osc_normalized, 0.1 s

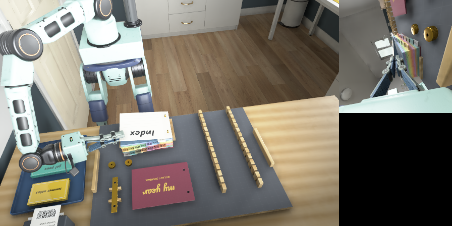R 476 30 95, -23 97 -11, -1 -11 -99, 3. Base. Camera 1020 153 745, -69 8 -72, 16 99 -5

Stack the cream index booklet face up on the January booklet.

[0.000, 0.000, 0.000, -0.001, 0.000, 0.013, 0.73, 0.000, 0.000, 0.000]
